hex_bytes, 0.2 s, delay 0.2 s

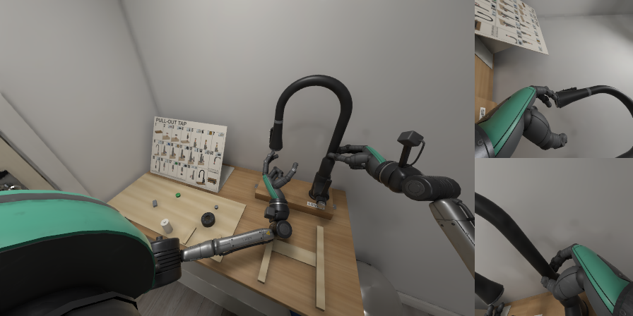R 299 310 419, -68 40 62, 67 -3 74, 19, tips 26 31 123, 23 66 125, 10 64 125, -10 43 56, -22 42 51. L 147 339 440, 61 -56 56, 67 -1 -74, 68, tips 15 -7 124, 29 -94 124, 6 -86 125, -10 -40 66, -21 -39 59. Base. Head 32 31. Camera 1340, -3 59 81, 100 5 0

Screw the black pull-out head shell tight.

800800800800800800F558008008008008008008008008008008008008008008008008008008008008005DA8008008007F27D480D80080080080080080080080080080B7FE7FE800800
